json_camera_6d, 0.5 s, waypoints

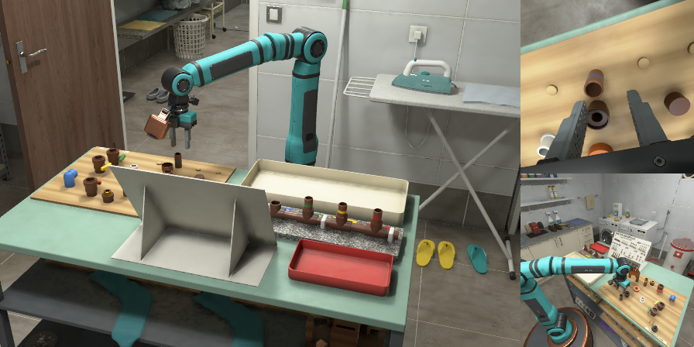R -276 -102 2048, -1 89 45, 94 17 -31, 43. Base. Camera 1811, 2 -89 -46
{"arm": {"position": [-0.276, -0.102, 2.048], "rotation": [0.347, -0.419, 0.839, 0.938, 0.166, -0.305], "gripper": 0.043}, "base": [0.000, 0.000, 0.000]}

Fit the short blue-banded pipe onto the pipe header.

{"arm": {"position": [-0.289, -0.095, 2.063], "rotation": [0.326, -0.425, 0.845, 0.945, 0.163, -0.282], "gripper": 0.043}, "base": [0.000, 0.000, 0.000]}
